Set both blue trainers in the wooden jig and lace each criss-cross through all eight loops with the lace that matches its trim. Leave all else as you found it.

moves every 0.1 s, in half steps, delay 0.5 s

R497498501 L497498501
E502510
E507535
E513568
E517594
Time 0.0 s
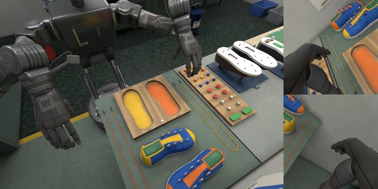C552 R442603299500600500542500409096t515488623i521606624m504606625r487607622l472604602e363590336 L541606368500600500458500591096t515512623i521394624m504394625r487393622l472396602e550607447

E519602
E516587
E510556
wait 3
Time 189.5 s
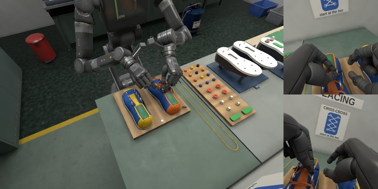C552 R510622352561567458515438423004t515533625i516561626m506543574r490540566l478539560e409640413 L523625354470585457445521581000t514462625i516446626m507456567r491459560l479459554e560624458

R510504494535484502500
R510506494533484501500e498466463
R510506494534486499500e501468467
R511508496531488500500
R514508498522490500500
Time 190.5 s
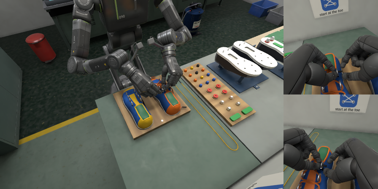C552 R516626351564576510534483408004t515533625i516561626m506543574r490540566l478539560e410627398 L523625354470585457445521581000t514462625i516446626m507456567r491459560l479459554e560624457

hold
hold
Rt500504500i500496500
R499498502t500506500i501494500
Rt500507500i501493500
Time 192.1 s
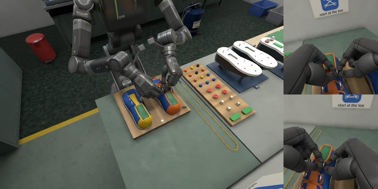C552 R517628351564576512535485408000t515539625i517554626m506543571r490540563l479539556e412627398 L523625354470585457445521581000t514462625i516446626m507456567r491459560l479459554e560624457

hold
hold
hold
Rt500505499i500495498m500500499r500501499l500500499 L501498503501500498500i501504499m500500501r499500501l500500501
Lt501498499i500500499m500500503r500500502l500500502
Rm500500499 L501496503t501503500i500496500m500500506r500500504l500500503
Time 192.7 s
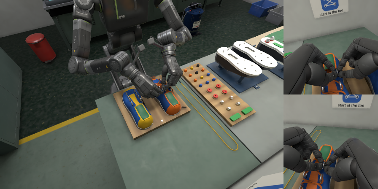C552 R517628351564576512535485408000t515538624i517554626m506543569r490541561l479540555e412627398 L523625354470585457445521581000t514462625i516446626m507456567r491459560l479459554e560624457

Rt501506498r500500499 L503494504t500504500i499494500m500500506l500500502
Rm500500499 L507484508497500501500t500504500i499494500l500500502
R499496502496502503500i501495498 L513474515i499497500r500500502
R493498501486506506500i501494498l500501499 L513470520
R487498500474510512500m500501499 L511472519l500501501
R479498496471510512500 L508472524
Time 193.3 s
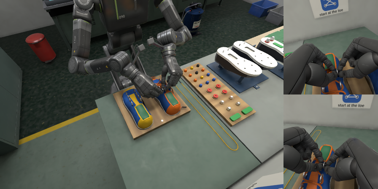C552 R517628351564576512535485408000t515539624i516554625m506544568r490542560l478540554e412627398 L523625354470586458446521581000t515464625i516443626m507456573r490459564l478460557e560624457

R473496491475506514500r500500499 L507470530e519490507
R471492486483500516500t501506498m500500499 L507466539l501501501
R474484480489494521500 L506466541
R478480478493488528500r500501499 L504474531
R477478475493486532500 L503484517
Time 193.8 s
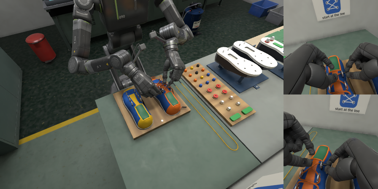C552 R514628349559580498532474409000t515539624i516554625m506544567r490541559l478541554e410628399 L526619359470585457445522581004t515467625i515440626m507456575r490459566l478460559e563623459

R477476475493486532500
R477476475494486530500
R479476471495484524500
R479476465496484518500
R480476459495484511500
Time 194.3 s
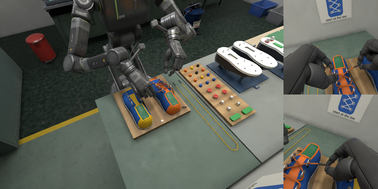C552 R508625344542590492543472414000t515539624i516553625m506545566r490542558l478541553e408620394 L527612366470585457445522581004t515467625i515440626m507456575r490459566l479461560e567621461

R481476457495486506500
R481476457496486503500
R480476459496486503500
R481476457496486503500
R483478458496486503500
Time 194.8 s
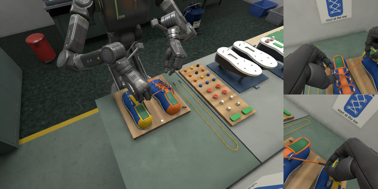C552 R501620335525596491559478422000t515539624i516553625m506545566r490542558l478541553e408610388 L527612366470585457445522581004t515467625i515440626m507456575r490459566l479461560e567621461

R485478459497486501500l501500499
R484478461496486503500
R484478461496488503500
R484478461496488503500
R484478461496488503500
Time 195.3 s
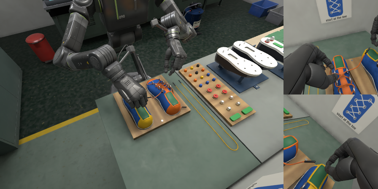C552 R496615324523597492569478431000t515541623i517552625m506544566r490542558l478541553e409604385 L527612366470585457445522581004t515467625i515440626m507456575r490459566l479461560e567621461

R485480463496488503500
R490484475497490501500t500503499i500498499r500500501l500500501
R494490486m500500501r500499502
R496494494499498502500m500499502l500499502
Rt500503500
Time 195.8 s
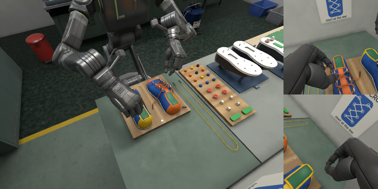C552 R492610313522597492577477440000t515541623i517552625m506544566r490542558l479541553e412598382 L527612366470585457445522581004t515467625i515440626m507456575r490459566l479461560e567621461

Rt500499501i500500501m500499508r500499507l500499506
Rt500502501i500498501m500500507
Rt500503499i500497499m500500504r500499504l500500503
Rt500501499i500501500
Rt500490501i499514502
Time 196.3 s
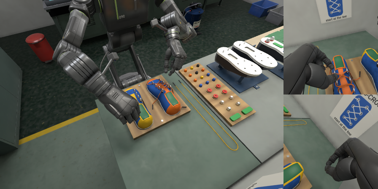C552 R490608309522597492580478444000t515541624i517553625m506544567r490541560l478540554e415594381 L527612366470585457445522581004t515467625i515440626m507456575r490459566l479461560e567621461

Rt500475503i497531503
Rt501463502i499545500m500500501
Rt501463498i500542496
Rt500472495
Rl501499501
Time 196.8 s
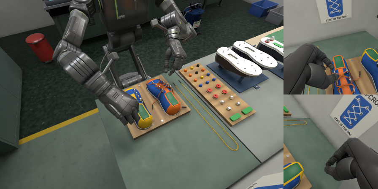C552 R490608309522597492580478444000t515537625i516553626m506543574r490540566l478540559e415595381 L527612366470585457445522581004t515467625i515440626m507456575r490459566l479461560e567621461

hold
hold
R503498508t500510501i499495501
R505498512499498502500t500516501i499489501
R512498521497498505500t500515498i500488501
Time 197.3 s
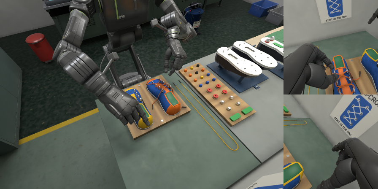C552 R490608309522597492580478444069t515490624i515605624m506543575r490540566l479539559e415595381 L527612366470585457445522581004t515467625i515440626m507456575r490459566l479461560e567621461

R519496530497496510500t500512492i500488494
R523500538496496512500t501512484i500488488
R526504542496494513500t501509486i501488484
R526512542496494513500t501510491i502490489
R526514542496494513500t501511497i502490495e504500500
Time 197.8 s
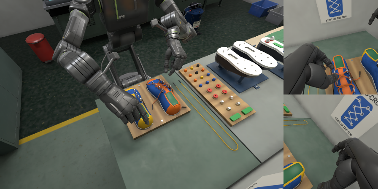C552 R491608310520598492581479445051t515503624i515594625m506543575r490540566l479539560e415595381 L527612366470585457445522581004t515467625i515440626m507456575r490459566l479461560e567621461

R524518541496496513500t501510499i501491499
R522516540496496513500t501509499i501489499
R524518541496496512500i500494500
R524518541496494512500t500504500i500495500
R524518541497494514500i500499500
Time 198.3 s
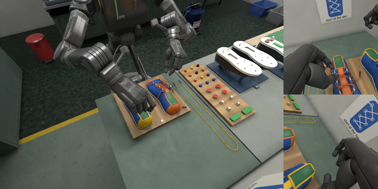C552 R497611320510599489585486449023t517520607i517574608m506543575r490540566l479539560e415596381 L527612366470585457445522581004t515467625i515440626m507456575r490459566l479461560e567621461

R524516541496494513500t500497499i501496498m500500498r500501499l500501499
R524516541496496513500t500498500i500498500m500501500r499500500
R524518541496496513500t500501500i500499500
R523518538496496512500t500503499i500499499m500500499r500500499
R519518534497496510500t500501500i500499500m500500501r500500501
